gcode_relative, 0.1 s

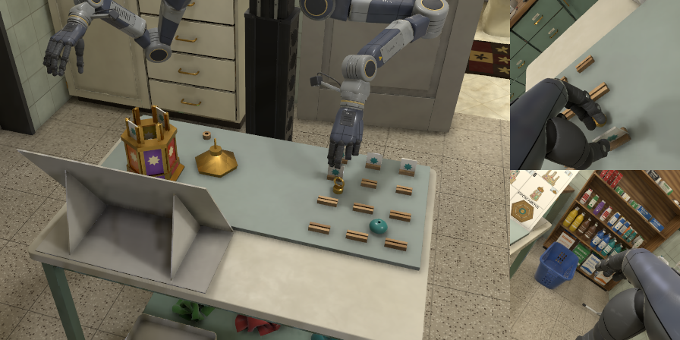R 421 -430 1004, 42 4 -90, 90 9 43, 96, tips 15 -12 123, 21 106 124, 4 106 125, -13 107 122, -28 104 102. L 438 375 917, 0 0 -100, -100 -6 0, 18, tips 15 -30 125, 24 -64 125, 6 -64 125, -10 -40 66, -22 -39 60. Base. Camera 1598 583 1813, -73 -27 -63, -35 94 1

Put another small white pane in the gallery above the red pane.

T2 G91 G1 X0.3 Y-0.3 Z-8.1 A0.0 B0.0 C0.0 S15.0
T2 M100 (thumb) 0.1 -2.9 0.0
T2 M100 (index) 0.0 2.5 0.0
T2 M100 (middle) 0.0 1.9 0.0
